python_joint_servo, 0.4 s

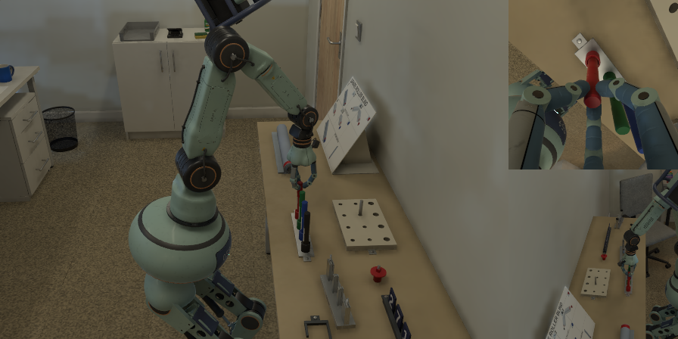R joints -36 0 132 -10 40 95, 249 191 921, 1 0 -100, 62 -79 0, 11, tips 0 -13 145, 10 6 145, -14 9 145. Torso joints 207. Base. Camera 484 -1245 1793, -23 84 -49, 97 26 -1
arm.servo_j([-0.636, 0.004, 2.305, -0.173, 0.689, 1.664])
arm.gripper.move(0.011)
arm.move_thumb(0.000, -0.013, 0.145)
arm.move_index(0.010, 0.006, 0.145)
arm.move_middle(-0.014, 0.009, 0.145)
torso.move(0.207)
base.move(0.000, 0.000, 0.000)

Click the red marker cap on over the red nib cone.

arm.servo_j([-0.641, -0.029, 2.290, -0.164, 0.736, 1.657])
arm.gripper.move(0.020)
arm.move_thumb(0.000, -0.019, 0.145)
arm.move_index(0.015, 0.009, 0.146)
arm.move_middle(-0.019, 0.011, 0.146)
